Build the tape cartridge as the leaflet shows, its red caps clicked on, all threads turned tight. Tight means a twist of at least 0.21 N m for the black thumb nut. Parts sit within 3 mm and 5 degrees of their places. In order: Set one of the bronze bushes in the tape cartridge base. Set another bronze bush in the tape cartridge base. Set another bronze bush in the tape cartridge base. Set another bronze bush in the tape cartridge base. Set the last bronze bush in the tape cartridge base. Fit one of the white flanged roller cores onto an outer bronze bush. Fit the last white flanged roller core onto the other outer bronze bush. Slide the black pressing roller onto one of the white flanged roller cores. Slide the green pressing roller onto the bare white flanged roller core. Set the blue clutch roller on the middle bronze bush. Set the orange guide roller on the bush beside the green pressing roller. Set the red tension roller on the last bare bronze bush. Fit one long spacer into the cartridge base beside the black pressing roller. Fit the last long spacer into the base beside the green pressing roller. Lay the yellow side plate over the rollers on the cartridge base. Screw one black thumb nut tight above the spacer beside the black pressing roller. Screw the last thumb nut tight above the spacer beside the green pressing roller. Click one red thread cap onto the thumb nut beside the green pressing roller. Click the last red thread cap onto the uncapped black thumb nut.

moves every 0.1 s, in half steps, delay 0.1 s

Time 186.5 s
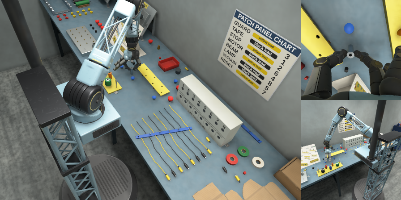C549 R479795579500600499400500496018t500477676i530624657m500518679r470621660e482630514

R500472498t500509496i500493506m500486494r500493505
R500462498t500509497i500492506m500487495r500493506
R502448500i500492506r500496503
R500436498i500492506r500498501
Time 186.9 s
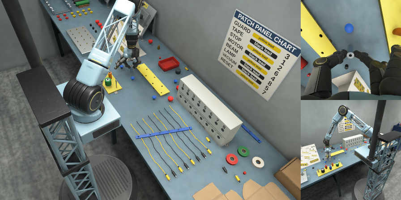C549 R479790579500600499400500496015t500478675i530617663m500517677r470611668e482627512

R486434474500494500500i500492505r500498501
R465440441500486500500i500492505r500497502
R450446415500478500500i500492505r500495503
R444450403500474500500i500492505r500495503
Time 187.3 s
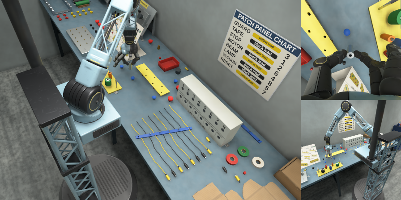C549 R476777573501600500400501491015t500478675i530607670m500517677r470609670e480616504

R442456397498472500500
R442458395498474502500r500497502
R444462401498474502500
R450468407498476502500e467450445
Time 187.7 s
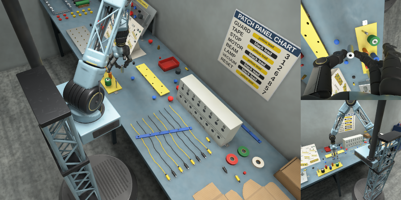C549 R462767550501600500404501471015t500478675i530600674m500517677r470603673e474602491

R457484425498480500500e471466465
R467502443498486500500i500499500r500501499e482484484
R483510468e494496498
R494506488
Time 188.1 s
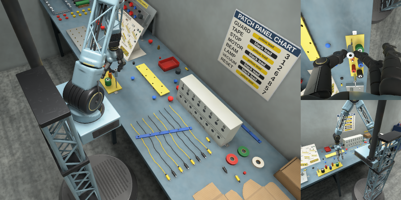C549 R454765536501600500409501458015t500478675i530599675m500517677r470602673e468594483

Ri500498501r500498501
hold
Ri500497501r500497502
R502508500500498502500
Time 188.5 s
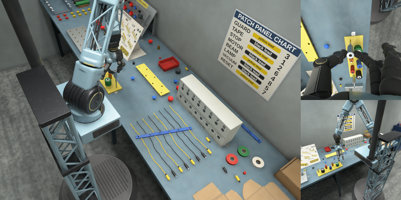C549 R453765536501600500409500458015t500478675i530597676m500517677r470602674e467594483

R502520502
R502526502i500499500r500500499
R500524500
R498522500
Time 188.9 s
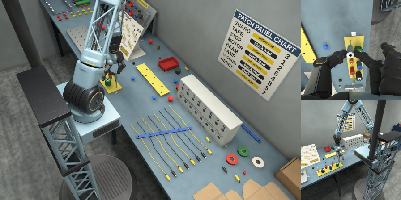C549 R454769536500600499409499458015t500478675i530595676m500517677r470600675e469596486

R500526500t500509497r500496501
R502540500r500494502
R502550500
R500554500
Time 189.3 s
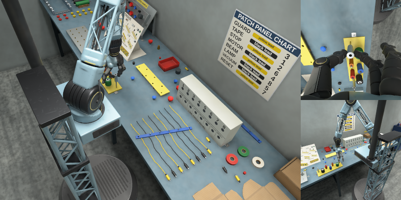C549 R454776536500600500409499458015t500478675i530595676m500517677r470596675e468600491

R500558498
R500558498
R500554498
R500540498
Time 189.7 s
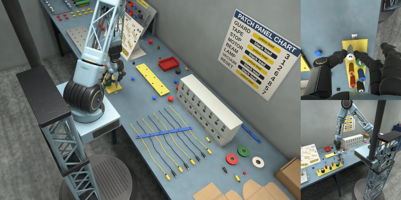C549 R454788536499600500409499458015t500478675i530595676m500517677r470595676e466608501

R502524498t500507498m500489497
R502510498t500503499m500496499
R502504498t500499500m500500499
Rm500500499
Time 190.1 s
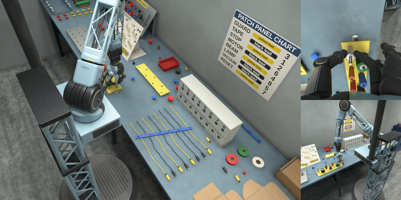C549 R454792536500600500409500458016t500478675i530595676m500517678r470595676e464612507

Rt500499500m500500499
Rt500499500m500501500
Rt500497500i500504498m500503500r500504498
Rt500493500i500510495m500508500r500510495
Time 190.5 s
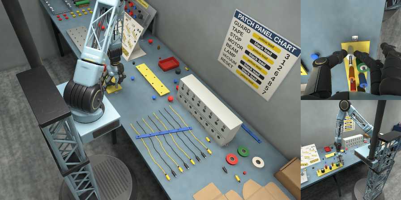C549 R454792536500600500409500458019t500477675i530595676m500519677r470595676e464612507

R498500500t500492500i500516491m500509500r500515492
Rt500495501i500517490m500507501r500521488
R500500500i500515490r500515490
R500494500t500499500i500512492r500512492
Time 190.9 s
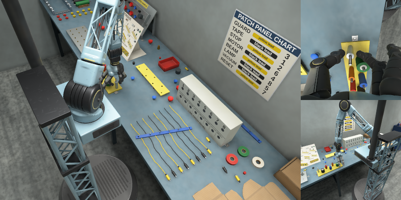C549 R454792536500600500409500458034t500470676i530611667m500528678r470613666e463612507

R500486500i500509493r500509493
R500472500i500508494
R502458498
R502440500r500501499
